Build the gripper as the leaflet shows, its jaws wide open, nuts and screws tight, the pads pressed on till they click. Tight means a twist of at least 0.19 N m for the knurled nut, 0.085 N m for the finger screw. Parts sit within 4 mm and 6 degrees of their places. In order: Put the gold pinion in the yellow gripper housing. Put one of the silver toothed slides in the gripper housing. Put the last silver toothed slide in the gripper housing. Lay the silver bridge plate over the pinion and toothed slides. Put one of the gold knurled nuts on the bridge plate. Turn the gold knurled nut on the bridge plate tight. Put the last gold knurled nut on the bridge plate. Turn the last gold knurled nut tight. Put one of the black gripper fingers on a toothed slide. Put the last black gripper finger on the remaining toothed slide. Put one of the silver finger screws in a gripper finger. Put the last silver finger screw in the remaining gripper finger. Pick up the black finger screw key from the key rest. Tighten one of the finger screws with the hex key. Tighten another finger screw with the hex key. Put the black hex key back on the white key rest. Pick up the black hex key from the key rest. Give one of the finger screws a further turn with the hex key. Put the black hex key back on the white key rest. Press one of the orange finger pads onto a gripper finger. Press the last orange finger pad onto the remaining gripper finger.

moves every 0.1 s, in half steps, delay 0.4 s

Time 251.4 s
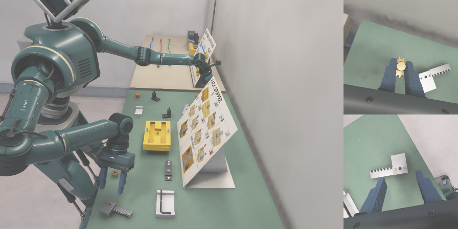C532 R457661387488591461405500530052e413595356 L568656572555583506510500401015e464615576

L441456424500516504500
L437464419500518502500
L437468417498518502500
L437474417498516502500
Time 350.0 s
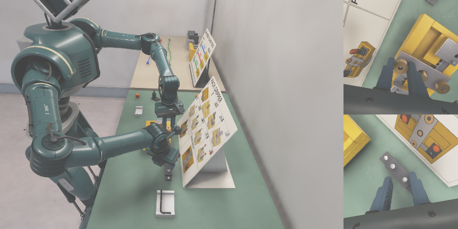C532 R503668425522590537586500448030e432602363 L501658472500600499403500477023e477587541

L504500504504600500500
L504500504504600500500
L504500504504600502500
L504500502502600502500
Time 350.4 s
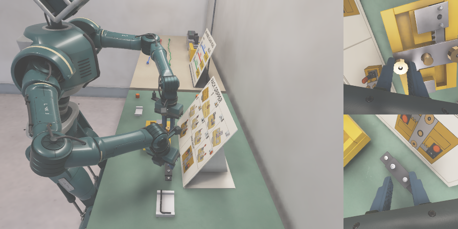C532 R503668426522590537586500448030e432602363 L500659472500600499419500559023e477587541

L504500502502600502500
L504500502504600500500
L504500502504600500500
L504500502502600500500
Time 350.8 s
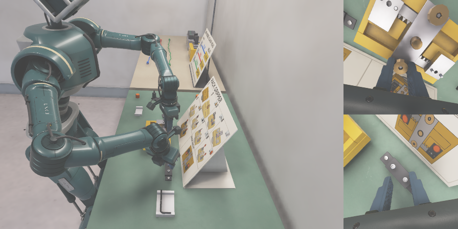C532 R503668426522590537586500448030e432602363 L500659472500600499483501598023e477588542

L504500500502600500500
L504500500502594500500
L504500500502558500500
L504500500502520500500
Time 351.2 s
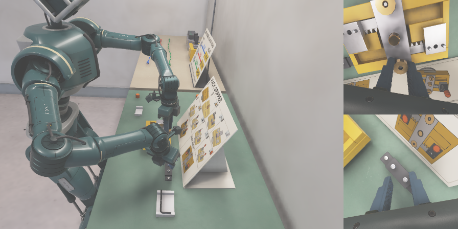C532 R503668426522590537586500448030e432602363 L500659472500600499548501588023e477588542

hold
hold
L504500500500498498515
L504500500500498498510
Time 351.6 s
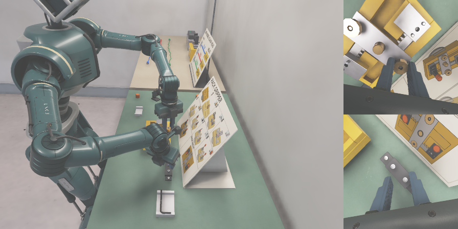C532 R503668426522590537586500448030e432602363 L500659473500600500586501550023e477588542

hold
hold
L498500498500492500500
L498500498500458500500
